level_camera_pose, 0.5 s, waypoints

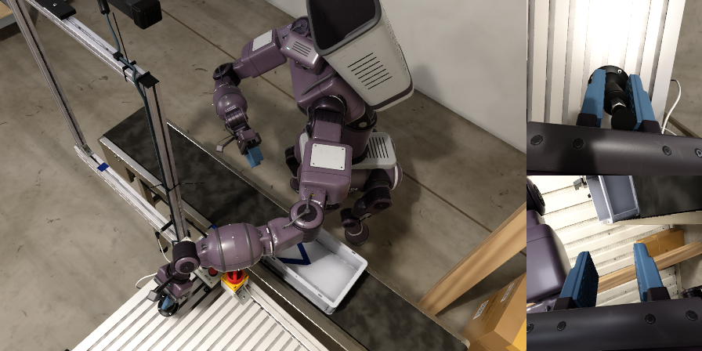R 47 1216 897, 44 31 -84, -14 95 28, 40. L -211 1225 397, -38 83 -40, -72 0 69, 21. Camera 1346, 5 82 57, 100 -6 0
R512804474544531416486595528040 L447806349462583460428500569021

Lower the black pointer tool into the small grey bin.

L450792352462583460428500569000
